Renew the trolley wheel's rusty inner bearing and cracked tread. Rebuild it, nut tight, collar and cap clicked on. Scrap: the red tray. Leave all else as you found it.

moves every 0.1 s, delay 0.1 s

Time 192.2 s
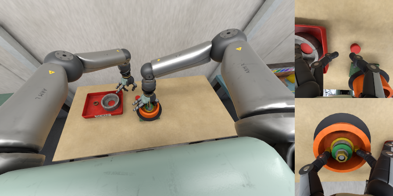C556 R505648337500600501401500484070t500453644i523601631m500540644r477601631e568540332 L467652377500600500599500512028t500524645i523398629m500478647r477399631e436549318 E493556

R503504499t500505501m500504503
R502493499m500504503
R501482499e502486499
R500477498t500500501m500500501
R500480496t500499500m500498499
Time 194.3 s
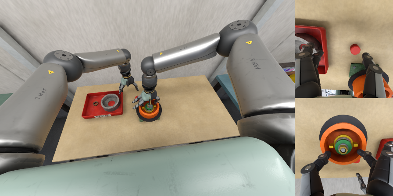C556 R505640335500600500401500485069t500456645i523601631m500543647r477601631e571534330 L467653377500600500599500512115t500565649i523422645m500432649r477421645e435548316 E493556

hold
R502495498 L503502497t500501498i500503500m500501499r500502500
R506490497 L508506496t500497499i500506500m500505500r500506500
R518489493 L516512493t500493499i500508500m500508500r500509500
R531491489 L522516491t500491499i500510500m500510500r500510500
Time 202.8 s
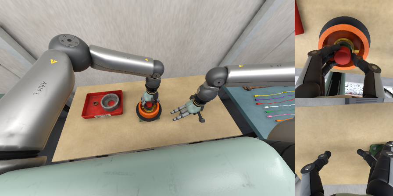C556 R567640315500600501401500485069t500456645i523601631m500543647r477601631e629536295 L506643338494600500599506512037t500524643i523482645m500470647r477482645e448537317 E493556

L499515499t500465481i500514495m500528491r500515494
L499515499
hold
hold
hold
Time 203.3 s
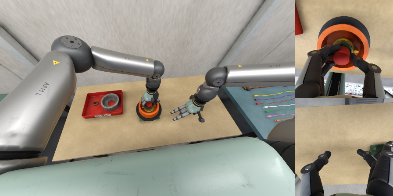C556 R567640316500600501401500485069t500456645i523601631m500543647r477601631e629536297 L506644339494600500599506512037t500522642i523482644m500468647r477480644e449538318 E493556

hold
L497510498
L497505498
L497501498
L497497498
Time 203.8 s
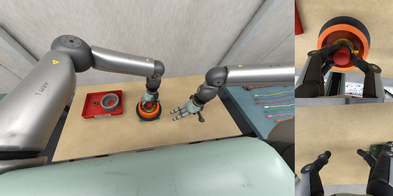C556 R567640316500600501401500485069t500456645i523601631m500543647r477601631e629536296 L506644338494600500599506512037t500522642i523482645m500468647r477479644e449538317 E493556

hold
hold
hold
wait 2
Lt500482494i500507498m500515498r500508498
Lt500499500i500501500m500501500r500501500
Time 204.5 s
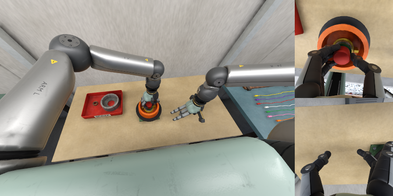C556 R566640315500600501401500485069t500456645i523601631m500543647r477601631e629536295 L506644337494600500599506512037t500523642i523482645m500468647r477480645e448537316 E493556

L498498499t500501500i500499500m500499500r500499500
hold
Li500499500m500499500r500499500
Lt500499500i500499500m500499500r500499500
Lt500503500i500494500m500496500r500494500
L499498498t500510501i500484501m500492500r500486501
L499494498t500515501i500481501m500491500r500484501
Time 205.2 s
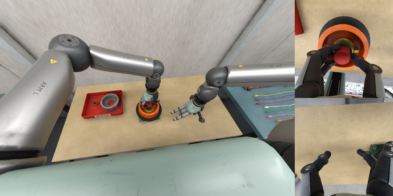C556 R567640315500600501401500485069t500456645i523601631m500543647r477601631e629536295 L506643337494600500599506512045t500527643i523477645m500464647r477475645e448537317 E493556

L499488499t500512501i500487501m500495500r500489501
L498478499t500506501i500495500m500499500r500495501
L493471498i500499500
L478473496m500502499e480474496
L461480494m500503499e468472494
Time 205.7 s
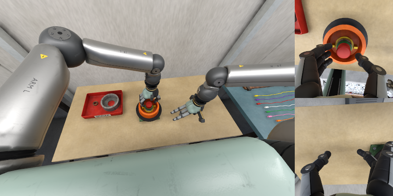C556 R567640315500600501401500485069t500456645i523601631m500543647r477601631e629536295 L505635337494600500599506512064t500539645i523462647m500458647r477462647e445531316 E493556

L452487493m500503500e460481493
L450493492e458489492
L455496493e462495492
L463497494e468497492
L474498495
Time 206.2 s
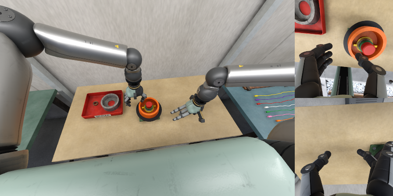C556 R567640315500600501401500485069t500456645i523601631m500543647r477601631e630536295 L482628334495600500599505512060t500540645i523462647m500462647r477462647e424522312 E493556

L484498496
L493499498
hold
L499500499
hold
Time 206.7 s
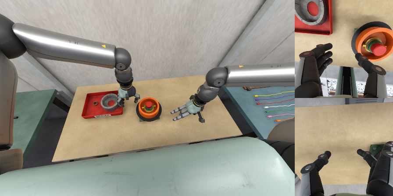C556 R567640315500600501401500485069t500456645i523601631m500543647r477601631e630536295 L474628333494600500599506512060t500540645i523462647m500462647r477462647e417521310 E493556

hold
hold
hold
hold
hold
